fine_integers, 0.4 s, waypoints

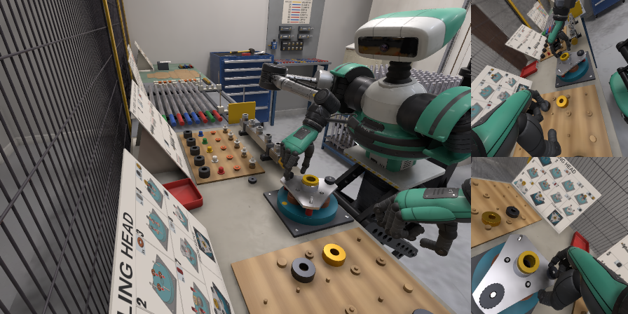R 428 58 84, 0 0 -100, 96 27 0, 30, tips 15 17 124, 15 82 126, 6 43 74, -10 40 66, -21 39 60. L 417 390 142, 0 0 -100, -50 86 0, 23, tips 16 -20 106, 17 -73 107, 6 -44 74, -10 -40 67, -22 -39 60. Base. Camera 805 590 480, -29 -83 -48, -95 32 1
42846,5781,8392,19003,24992,60,3035,1523,1718,12435,1547,8165,12567,642,4340,7386,-976,4019,6582,-2132,3888,5984,41705,39008,14228,8167,-30314,0,2340,1629,-2023,10602,1678,-7338,10703,617,-4389,7433,-967,-4038,6656,-2169,-3942,6002,0,0,0

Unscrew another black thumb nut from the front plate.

40969,5405,8439,18971,25022,29,2011,1443,1721,12464,1672,6323,12331,640,4339,7394,-979,4021,6561,-2108,3890,5986,41557,38950,14317,8171,-30330,1,2354,1628,-2010,10599,1678,-7353,10708,617,-4386,7370,-967,-4039,6661,-2155,-3943,6013,-30,11,-3
